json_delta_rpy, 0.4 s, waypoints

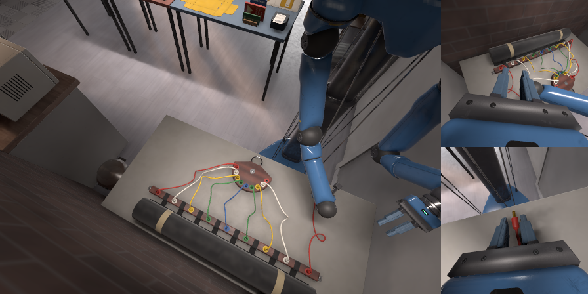R 317 108 31, -67 5 -74, 8 100 0, 27. L 503 212 379, 67 -48 -57, -58 -82 0, 27. Base. Camera 771 -241 1080, -38 -20 -90, -44 90 -1

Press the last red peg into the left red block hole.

{"right": {"position": {"x": 1.0, "y": 0.3, "z": -12.5}}, "left": {"position": {"x": 0.1, "y": 0.1, "z": 0.0}}}
